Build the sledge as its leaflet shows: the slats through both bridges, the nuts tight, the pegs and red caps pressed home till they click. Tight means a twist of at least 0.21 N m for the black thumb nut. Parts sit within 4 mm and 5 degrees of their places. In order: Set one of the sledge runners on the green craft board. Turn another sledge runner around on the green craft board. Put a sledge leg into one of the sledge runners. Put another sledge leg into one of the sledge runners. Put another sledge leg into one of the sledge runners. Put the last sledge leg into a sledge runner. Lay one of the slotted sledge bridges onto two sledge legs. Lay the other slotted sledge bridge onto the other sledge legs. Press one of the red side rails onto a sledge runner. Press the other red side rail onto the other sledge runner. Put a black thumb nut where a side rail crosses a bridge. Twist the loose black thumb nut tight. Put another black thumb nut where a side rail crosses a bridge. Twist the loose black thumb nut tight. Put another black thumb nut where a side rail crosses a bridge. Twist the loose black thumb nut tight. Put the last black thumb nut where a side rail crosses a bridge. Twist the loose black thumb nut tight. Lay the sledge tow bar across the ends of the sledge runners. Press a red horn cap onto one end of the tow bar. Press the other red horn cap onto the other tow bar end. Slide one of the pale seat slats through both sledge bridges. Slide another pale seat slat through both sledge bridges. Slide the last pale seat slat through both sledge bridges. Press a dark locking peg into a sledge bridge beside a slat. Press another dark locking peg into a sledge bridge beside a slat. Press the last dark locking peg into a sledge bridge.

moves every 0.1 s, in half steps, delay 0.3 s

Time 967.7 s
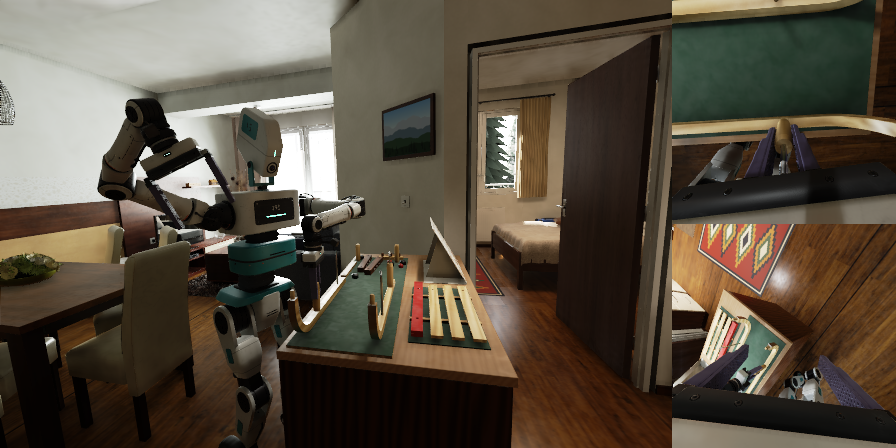C508 R419516440541591508410541486128e341493476 L477603521500600500481500402038e519528582

L500472500
L500442500
L500418500e501450504
L501404503
L506400508
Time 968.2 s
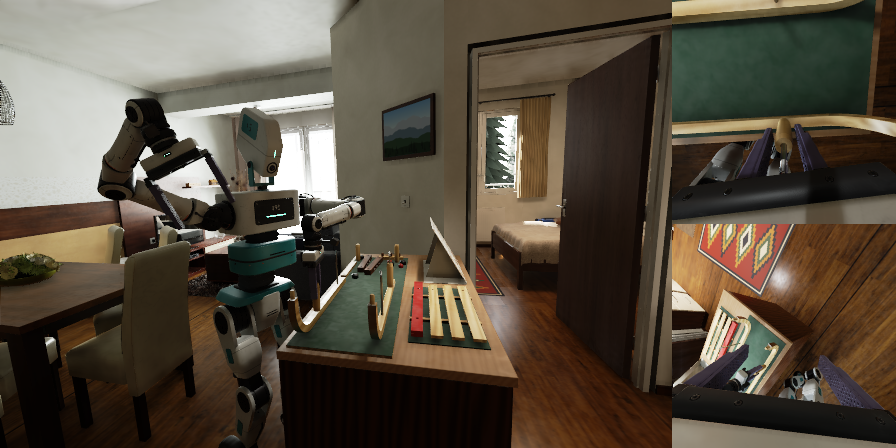C508 R419517440541591508410541486128e341493476 L477601521500600501481501402040e519527582

L511410518500498500503
L522438536501494498500
L535468555501490498504
L548490574501488498500
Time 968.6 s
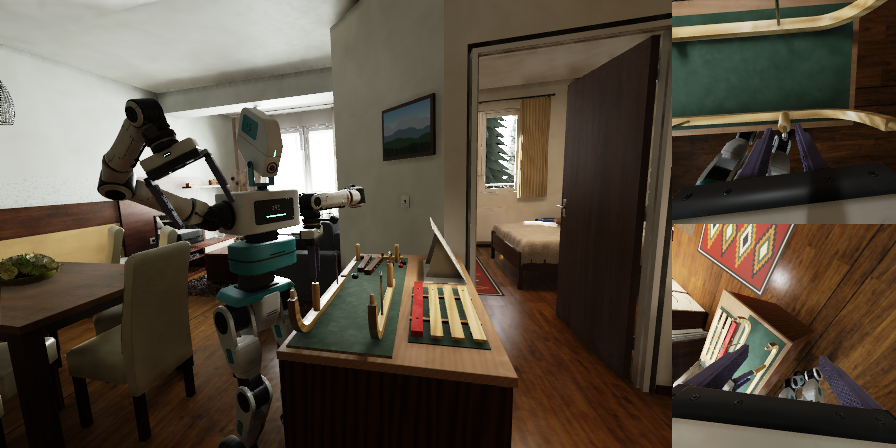C508 R419517440541591508410542486128e341493476 L477581521500600500481500402040e519516583

L554502587501486498500
L557508592501486498500
L557512592501486498500
L557512592503486499500
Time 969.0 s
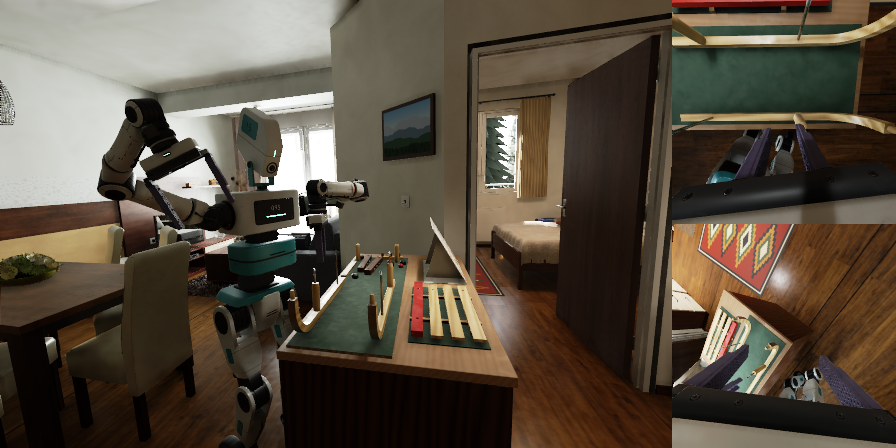C508 R419517440541591508410542486128e341493476 L484572533502600500488500401044e525512595

L557512592503484497500e513508605
L557512590503484497500e505508609
L557510590503486499500e496514610
L557510592503486499500e487516611
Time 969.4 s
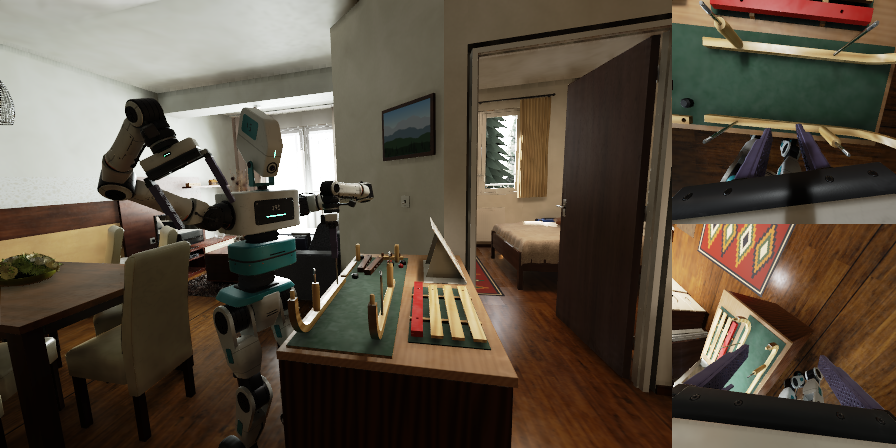C508 R419516440541591508410542486128e341493476 L497574553503600499499499400044e533515618

L557512592501486496500
L557512592501486496500
L557510592503486499500
L555510589503486499500
